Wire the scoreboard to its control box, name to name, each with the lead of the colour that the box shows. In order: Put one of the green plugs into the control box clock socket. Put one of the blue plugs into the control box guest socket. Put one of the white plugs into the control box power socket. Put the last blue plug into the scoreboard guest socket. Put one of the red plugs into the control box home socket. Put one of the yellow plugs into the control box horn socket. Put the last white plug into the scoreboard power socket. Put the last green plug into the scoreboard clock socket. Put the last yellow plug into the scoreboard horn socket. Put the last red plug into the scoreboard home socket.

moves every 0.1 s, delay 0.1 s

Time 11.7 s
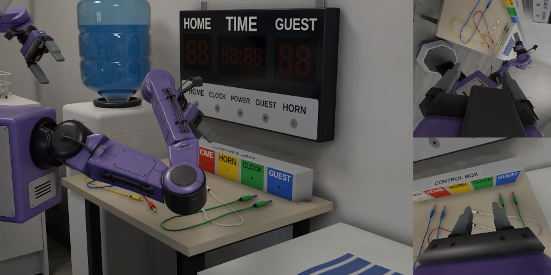C512 R502584624557569545561500421046e483596530 L379540677558571460561430462094e292511636

R551548488503499496500
R547549489502499497500
R541548491502499497500
R531541493
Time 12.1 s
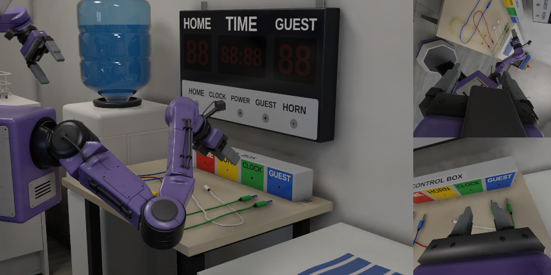C512 R518599620559566547562500422046e472609524 L379540677558571460561430462094e292511636

R522531496e483513493
R512519498
hold
hold
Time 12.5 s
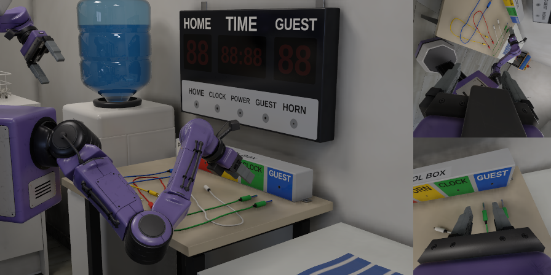C512 R525608619560564548563500422046e467612523 L379540677558571460561430462094e292511636

hold
hold
hold
R500505501500500500484
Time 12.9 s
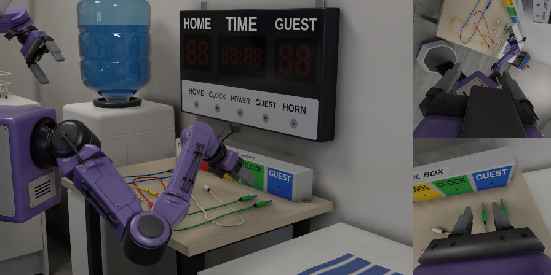C512 R525609619560564548563500422046e467612523 L379540677558571460561430462094e292511636

R500510501e498497495
R500519502500499500500e497494491
R500526502e496492488
R500528502e496492488
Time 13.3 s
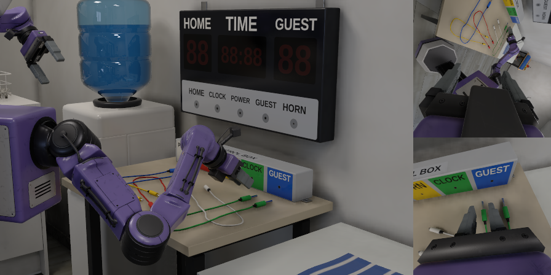C512 R525613620560564548563500422030e467612521 L379540677558571460561430462094e292510636

R500526501e495495492
R500520501e497495493
R500515500e498495495
hold
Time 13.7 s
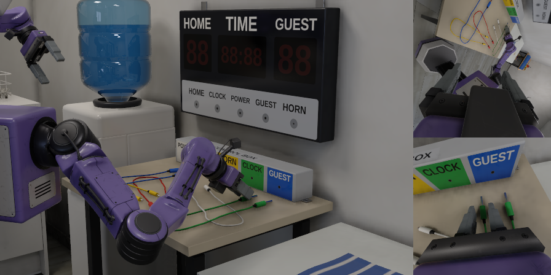C512 R525620620559564548563500423030e465610518 L379540677558571460561430462094e292511636

hold
hold
hold
hold
R500500500500500500470
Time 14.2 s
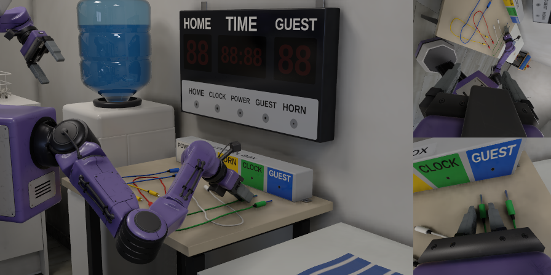C512 R525622620559564549563500423030e465609517 L379540677558571460561430462094e292510636

hold
hold
hold
hold
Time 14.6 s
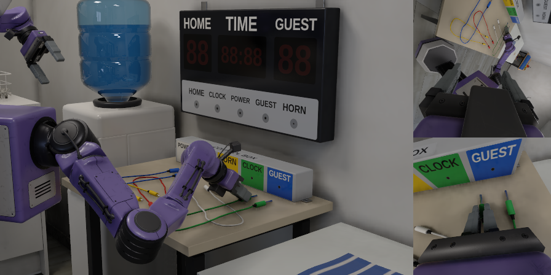C512 R525622620559564549563500423013e465609517 L379540677558571460561430462094e292510636

hold
R500495500
R500488501
R499475503
R497465507
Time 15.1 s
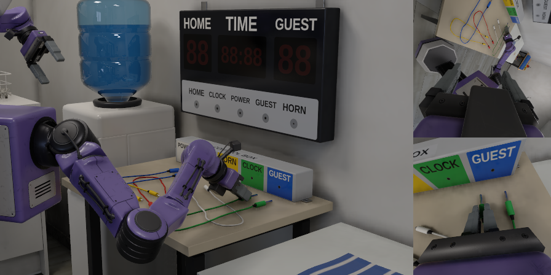C512 R525620620559564548563500423013e466608518 L379540677558571460561430462094e292510636

R493457515
R490456523500501500500
R488469530
R488486534
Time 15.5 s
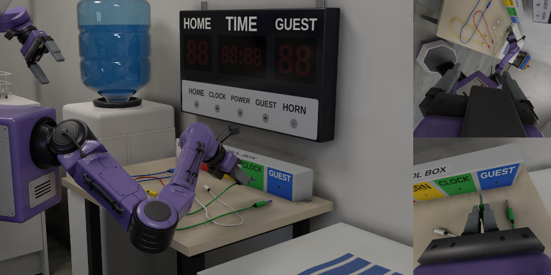C512 R523608625560564548563500422013e475601523 L379540677558571460561430462094e292510636

R490509535
R492524534
R497530529
R501526524
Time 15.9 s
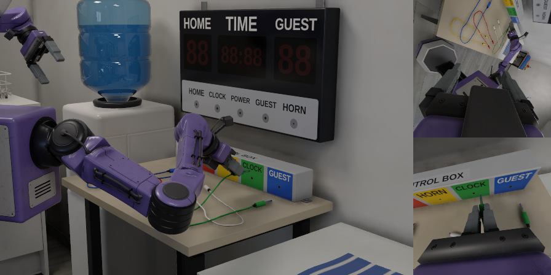C512 R520609634560564548562500422013e481596528 L379540677558571460561430462094e292510636

R504518516
R504510510
R503504505
hold
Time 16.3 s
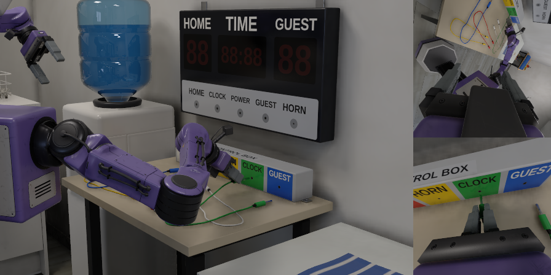C512 R521616641560564548563500422013e484594532 L379540677558571460561430462094e292510636

hold
hold
R504500504
R508500507500501500500
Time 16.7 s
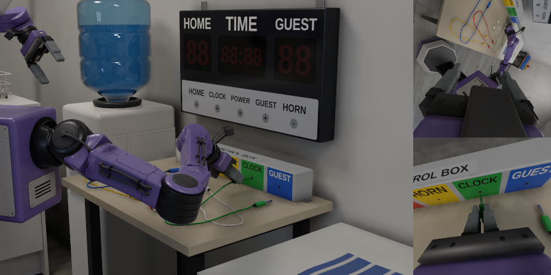C512 R522616641560564548563500422013e484593532 L379540677558571460561430462094e292510636

R512500511
R515501512
R517500513501500499500
R517500513
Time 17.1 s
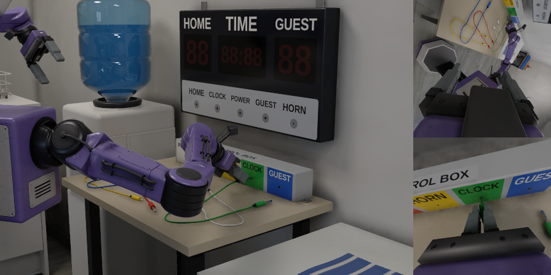C512 R525616645560565547562500421013e487590536 L379540677558571460560430462094e292510636

R519500514502500497500
R519500514503500496500
R519500514
hold
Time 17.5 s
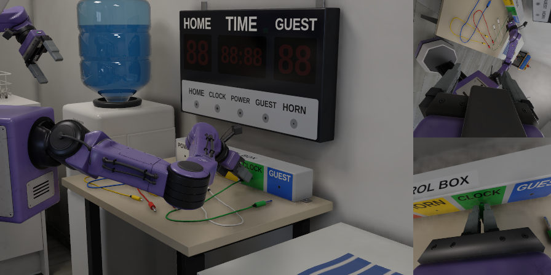C512 R528616647560564548562500422013e488588537 L378539676558571460560430462094e292510636

R510500508
R510499508
hold
hold
R504499504501499499500
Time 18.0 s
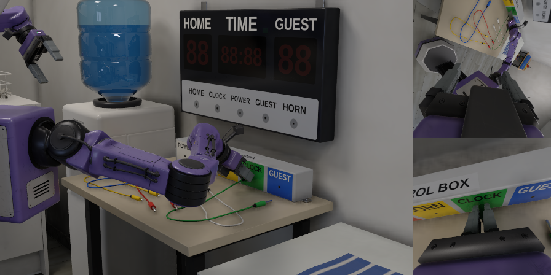C512 R529616647561564548562500421013e489587538 L378539676558571460560430462094e292510636

R499499501500499501500
R498499500
R498499500500500501500
hold
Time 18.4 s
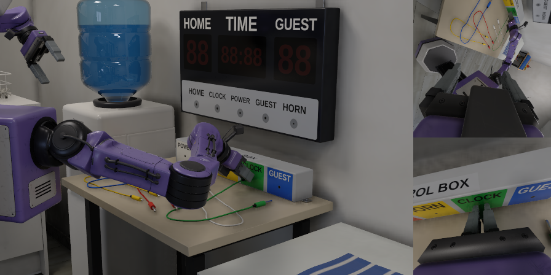C512 R529616647561564547562500421013e489588538 L379540677558571460561430462094e292510636

hold
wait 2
R498499501500499500517
hold
R499500500
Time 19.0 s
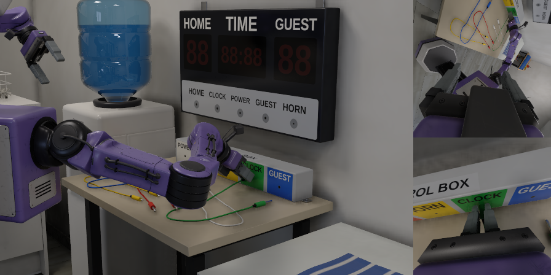C512 R529616648560564548562500422030e489588538 L379540677558571460561430462094e292510636

hold
hold
hold
hold
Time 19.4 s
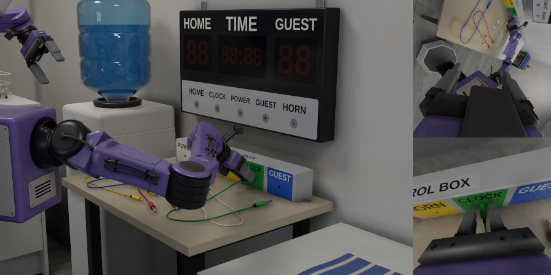C512 R529616647560564548562500422030e488588538 L379540677558571460561430462094e292510636

R497493498500501500516
R493485496
R484475495500502500500
R475469498500503501500
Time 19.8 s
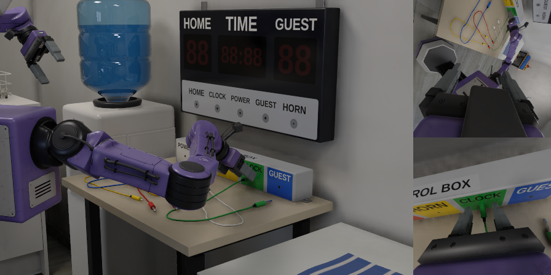C512 R527613646561564547561500421046e488588537 L379540677558571460561430462094e292510636

R463471508500505500500
R454477520500506500500
R447486531499507500500
R444491538499507500500
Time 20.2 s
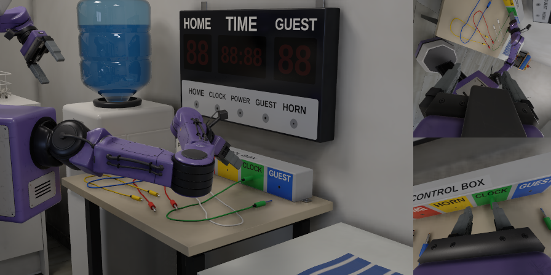C512 R516605649563564544558500418046e491582541 L379540677558571460561430462094e292510636

R443495541500508500500
R442497542500508500500
R440498542500508500500
R440499543500507501500
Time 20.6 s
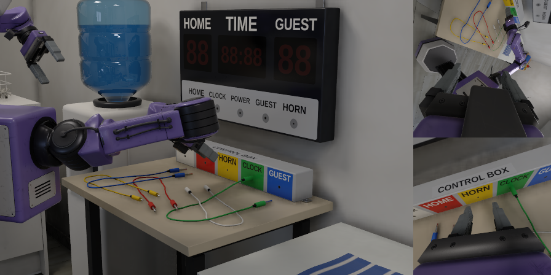C512 R496603663567564537549499413046e491550567 L379540677558571460561430462094e292510636

R442506541500507501500
R447512537500506501500
R458517528500505501500
R471516520
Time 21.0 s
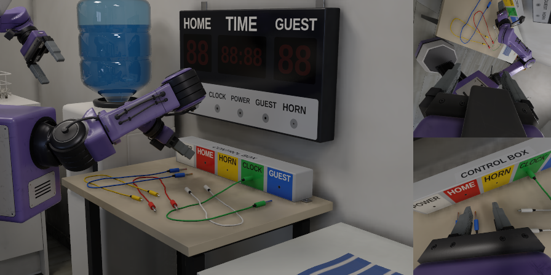C512 R480606675570564532542499409046e482541590 L379540677558571460561430462094e292510636

R484512511501502500500
hold
hold
R499501500
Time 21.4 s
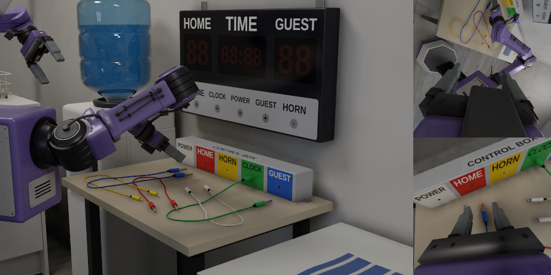C512 R476609678570564531540500409046e479542595 L379540677558571460561430462094e292510636

hold
hold
R500505500499499502484
R500510500498499504500
R500519500497498507500
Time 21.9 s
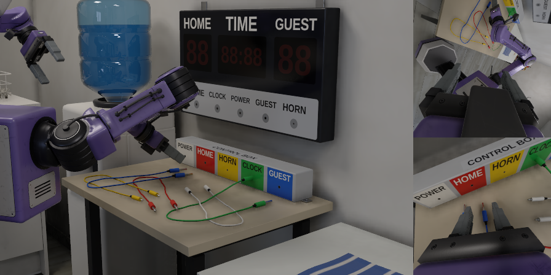C512 R475610678569565531541500409030e480542595 L379540677558571460561430462094e292510636

R501526501496498508500
R501528501497498507500
R501526500498498505500
R500520500499499503500
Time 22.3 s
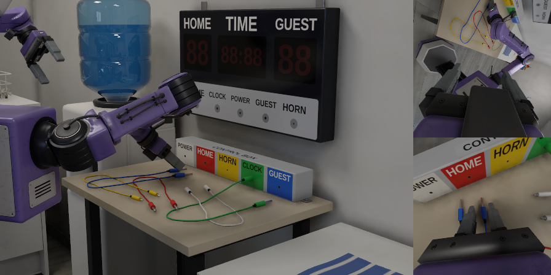C512 R476618678563571530543500410030e482547596 L379540677558571460561430462094e292510636

R500514500
R499508500
hold
hold
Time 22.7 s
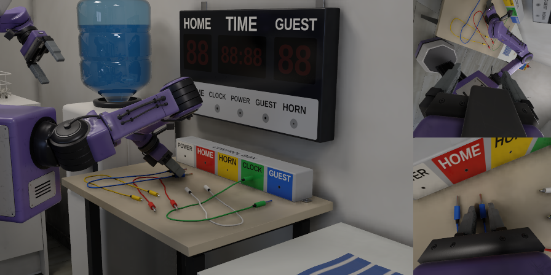C512 R476622678562572530543500410030e482548596 L379540677558571460561430462094e292510636

hold
hold
R500500500500500500470
hold
hold
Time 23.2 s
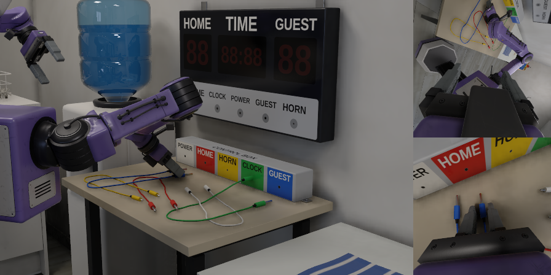C512 R476622678562572530543500410013e482548596 L379540677558571460561430462094e292510636

hold
hold
hold
R500493500501500498500
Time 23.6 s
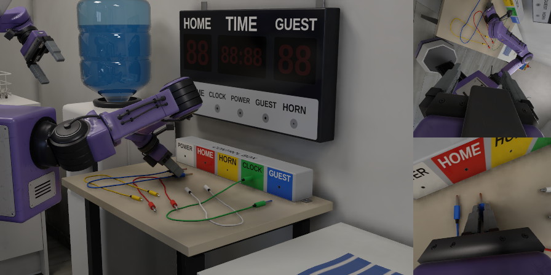C512 R476622678562572530543500410013e482548596 L379540677558571460561430462094e292510636

R500485498502499496500
R501471493503498493500
R503460485503498492500
R508454472503497493500
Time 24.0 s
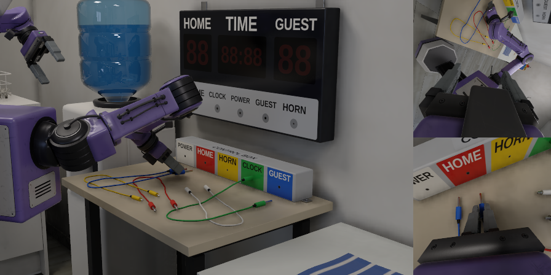C512 R476618678564570532544500410013e482547595 L379540677558571460561430462094e292510636

R514454460502496496500
R521462449501495498500
R527473443500495499500
R530484442500495499500
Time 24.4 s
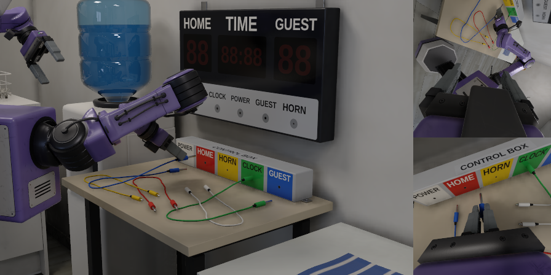C512 R481603665566565537549500413013e488544573 L379540677558571460560430462094e292510636

R532493444500496499500
R530498449500495500500
R527502454499495501500e497617436
R526503456499495501500e482612445
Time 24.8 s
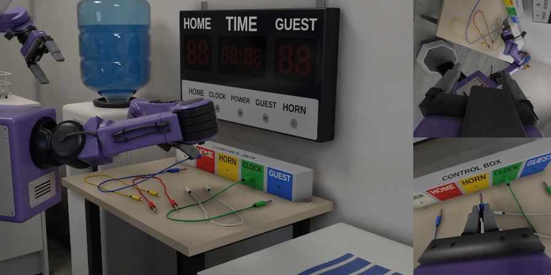C512 R491599647565564541553500415013e493570548 L379540677558571460560430462094e292510636

R531503451498496501500e467596447
R539502443497497502500
R546504440498497501500
R550509443499497500500
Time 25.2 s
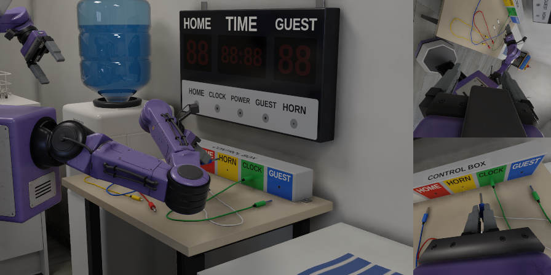C512 R500600633560567544559501419013e482599532 L379540677558571460560430462094e292510636

R556518455500498498500
R560525467501498497500
R562531478e473519485
R563534484e485507490
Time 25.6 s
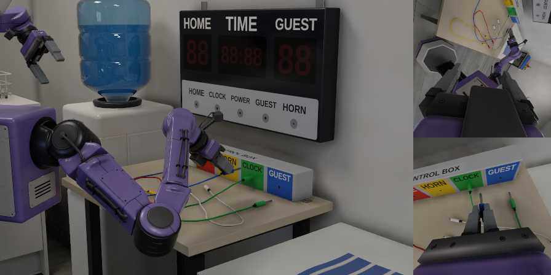C512 R518605620559566546561500421013e469612524 L379540677558571460560430462094e292510636

R557531490500499499500e498495492
R548526495e504493498
R534518500499499500500
R521510503
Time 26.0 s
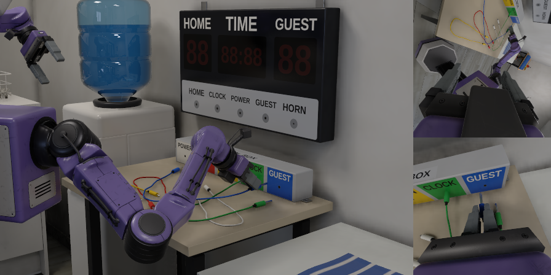C512 R535614618559565547562500422013e469610522 L379540677558571460561430462094e292510636

R511505503
hold
hold
hold
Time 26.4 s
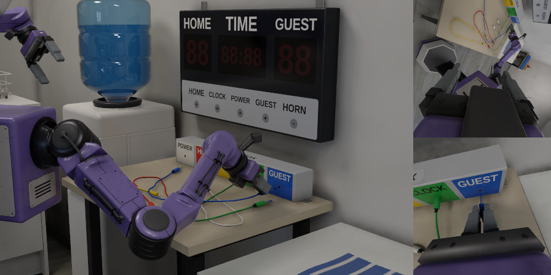C512 R539616618559566547562500422013e470609523 L379540677558571460561430462094e292510636

hold
R503499503
R506499505501501500500
R509499508
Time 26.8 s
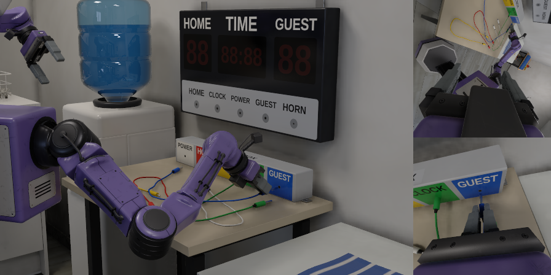C512 R539616619559566547562500422013e470609523 L379540677558571460561430462094e292510636

R512500509
R514499511
R515499511
R515500512501500499500
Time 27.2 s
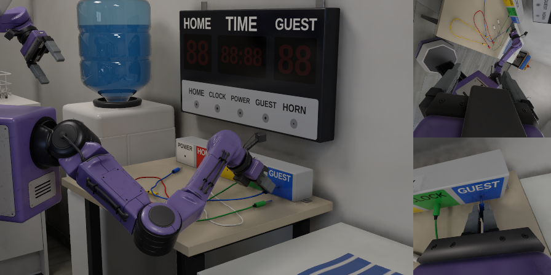C512 R542616621559566547562500421013e473608526 L379540677558571460561430462094e292510636

R516501512502500498500
R516502512502500497500
R517502513502500496500
R513502511502500497500
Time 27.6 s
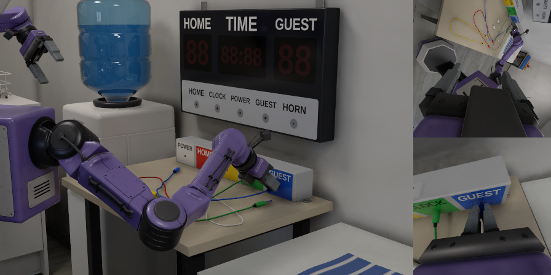C512 R546615624560565547562500421013e476606529 L378539677558571460560430462094e292510636

hold
R508502507 L502501502
R508502507
hold
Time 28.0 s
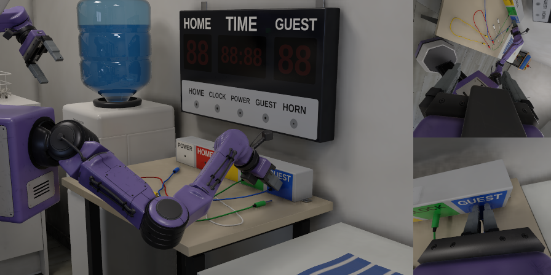C512 R547615625560564547562500421013e477606529 L378539676558571460560430462094e292510636

hold
R503502503500500500500
R499502501499500502500
R498502500
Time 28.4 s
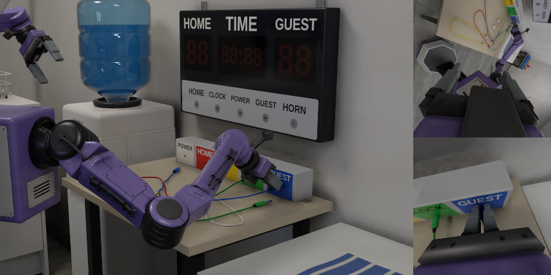C512 R547615625561564547562500421013e477606529 L378539677558571460560430462094e292510636

R498502500
hold
hold
hold
R498502501499499502517
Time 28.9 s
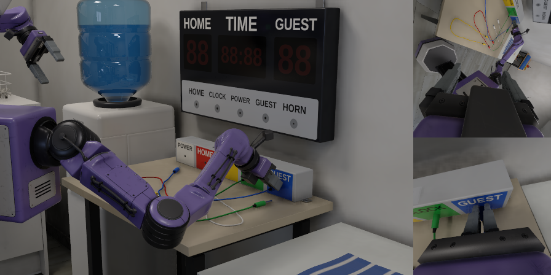C512 R547615625560564547561500421013e477606529 L379540677558571460561430462094e292510636

hold
hold
hold
R500500500500500500500
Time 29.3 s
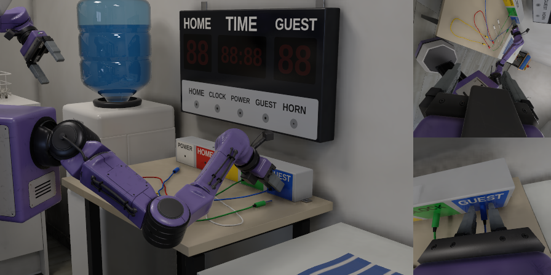C512 R547616626559566547562500422030e477606529 L379540677558571460561430462094e292510636

hold
R500500500 L500500500
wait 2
R497493498500499500516
R493486495500497500500
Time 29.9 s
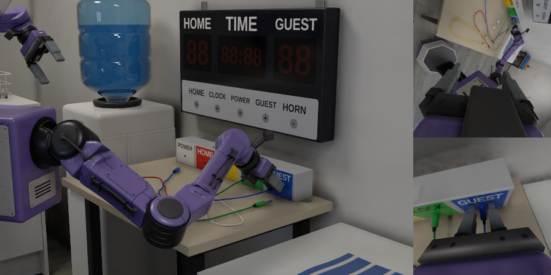C512 R547616625559566547562500422034e477606529 L379540677558571460561430462094e292510636

R486476493501493499500
R479469493501488499500
R473471497501484499500
R467478502500480499500
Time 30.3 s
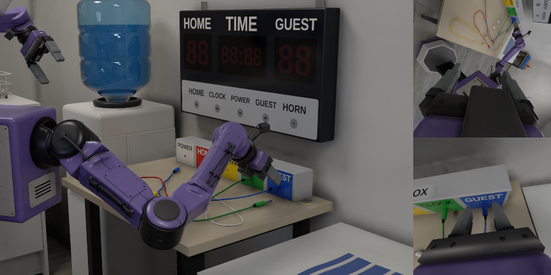C512 R543609623555565552568501427046e476606527 L379540677558571460561430462094e292510636

R464487508500478500500e492506494
R462492512500476500500
R460496513500475500500
R460497514500475500500
